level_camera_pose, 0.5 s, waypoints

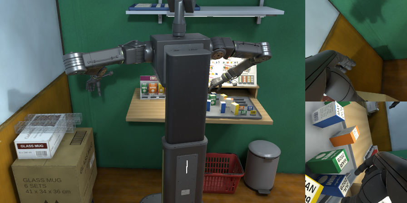R 429 706 1813, -11 87 49, -98 -1 -21, 31, tips 13 9 105, 13 70 105, 5 36 62, -8 34 56, -18 33 50. L -351 620 1573, 0 100 0, 60 0 -80, 81, tips 13 10 103, 18 -89 104, 3 -90 105, -11 -90 102, -24 -88 86. Base. Camera 802, 0 40 92, 100 0 0
R607676703489587549402499479031t500500500i500500500m500500500r500500500l500500500 L412655643500600500560500420081t500500500i500500500m500500500r500500500l500500500 B500500500

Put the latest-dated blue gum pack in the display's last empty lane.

R608681703490587549402500481028t500504500i500496500m500501500l500500499
